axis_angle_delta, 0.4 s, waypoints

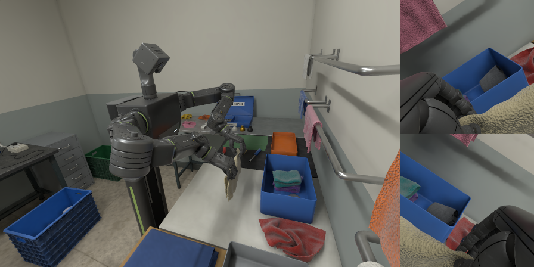R 452 -97 1001, 16 21 -97, 99 -1 16, 2, tips 12 31 104, 18 46 106, 3 46 105, -11 50 101, -23 41 92. L 451 66 1001, 16 -21 -97, -99 -1 -16, 2, tips 13 -33 103, 17 -47 105, 4 -48 105, -11 -48 101, -23 -45 92. Base. Camera 618 -715 1447, -38 84 -38, 92 38 -9

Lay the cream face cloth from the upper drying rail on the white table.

right position: -0.3 -0.1 -1.4; rotation: -0.17 0.98 0.01 1.2; gripper: 0.0; thumb: 0.3 1.6 -0.7; index: -0.1 -1.1 -0.4; middle: 0.1 -0.4 -0.2; ring: 0.0 0.0 0.0; little: 0.0 0.0 0.0
left position: -0.3 -0.1 -1.4; rotation: 0.12 0.99 0.00 1.3; gripper: 0.1; thumb: 0.1 -1.3 -0.6; index: -0.1 0.9 -0.4; middle: 0.0 0.4 -0.2; ring: 0.0 0.0 0.0; little: 0.0 -0.1 0.0
base: 0.0 0.0 0.0
